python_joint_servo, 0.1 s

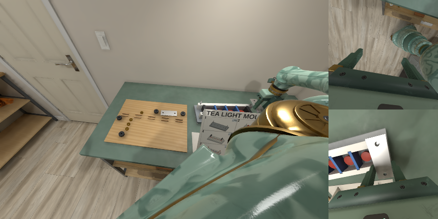R joints 89 108 -116 60 129 -75 8, 109 -775 980, 1 -1 -100, -63 -77 0, 43. L joints 106 68 -84 127 148 -125 60, 344 290 1197, 0 0 -100, -70 -72 0, 110. Torso joints 431. Base. Head -37 49. Camera 100 -48 1466, 53 -40 -75, -60 -80 0
right.servo_j([1.562, 1.892, -2.033, 1.050, 2.246, -1.316, 0.137])
right.gripper.move(0.043)
left.servo_j([1.844, 1.193, -1.474, 2.215, 2.586, -2.187, 1.043])
left.gripper.move(0.110)
torso.move(0.431)
base.move(0.000, 0.000, 0.000)
head.move(-0.648, 0.849)

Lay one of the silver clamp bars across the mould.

right.servo_j([1.570, 1.882, -2.066, 1.041, 2.251, -1.289, 0.122])
right.gripper.move(0.033)
head.move(-0.647, 0.849)
